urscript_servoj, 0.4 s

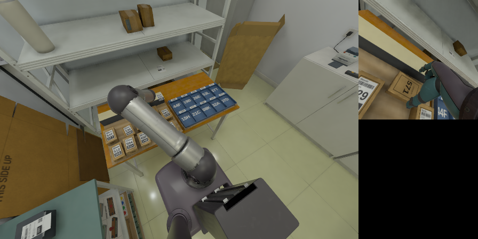R joints -29 62 -38 87 -84 -19 113, 677 37 882, 0 0 -100, 100 -6 0, 63, tips 15 -6 125, 15 100 125, 6 43 74, -10 40 66, -21 39 59. Torso joints 746. Base. Camera 5 121 1619, 49 -27 -83, -47 -88 0
servoj([-0.5027, 1.0831, -0.6672, 1.5265, -1.4589, -0.3380, 1.9770])
rq_move(88)
set_thumb([0.015, -0.006, 0.125])
set_index([0.015, 0.100, 0.125])
set_middle([0.006, 0.043, 0.074])
set_ring([-0.010, 0.040, 0.066])
set_little([-0.021, 0.039, 0.059])
set_torso([0.746])
set_base([0.000, 0.000, 0.0000])

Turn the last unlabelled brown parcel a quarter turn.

servoj([-0.4812, 1.2240, -0.6394, 1.4744, -1.1767, -0.3326, 1.7494])
rq_move(89)
set_middle([0.006, 0.043, 0.073])
set_ring([-0.010, 0.040, 0.065])
set_base([0.000, 0.000, 0.0001])
